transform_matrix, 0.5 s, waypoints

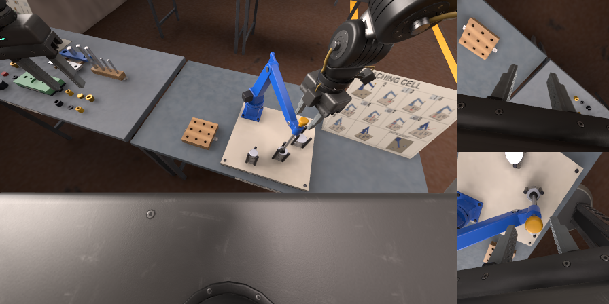R 408 -235 286, 0 0 -100, -93 -38 0, 52. L 420 389 402, 0 0 -100, -15 99 0, 48. Base. Head 0 64. Camera 113 0 657, 43 0 -90, 0 -100 0
right matrix: 0.379 -0.925 0.003 0.408 -0.925 -0.379 -0.002 -0.235 0.003 -0.002 -1.000 0.286; gripper: 0.052
left matrix: -0.989 -0.150 -0.002 0.420 -0.150 0.989 -0.002 0.389 0.003 -0.002 -1.000 0.402; gripper: 0.048
base: 0.000 0.000 0.000
head: 0.000 1.121

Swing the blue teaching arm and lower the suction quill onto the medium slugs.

right matrix: 0.377 -0.926 0.002 0.407 -0.926 -0.377 -0.002 -0.304 0.003 -0.002 -1.000 0.359
left matrix: -0.989 -0.150 -0.002 0.420 -0.150 0.989 -0.002 0.389 0.002 -0.002 -1.000 0.402
head: 0.001 1.119
